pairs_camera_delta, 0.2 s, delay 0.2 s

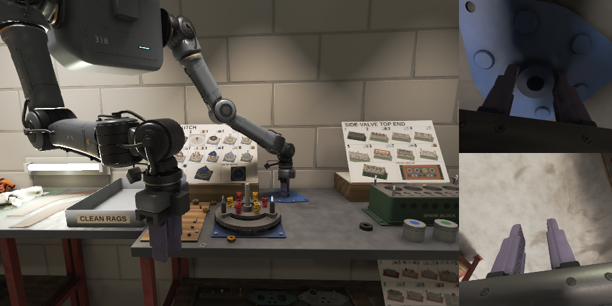R -117 181 473, 2 98 18, 42 -17 89, 31. L 268 192 1205, 3 98 17, 39 -17 90, 48. Base. Camera 419, -2 -98 -18

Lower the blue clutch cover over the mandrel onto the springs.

L: position x=+0 y=-6 z=+0 grip=-14 | base forward=+0 left=+0 turn_left=+0.0
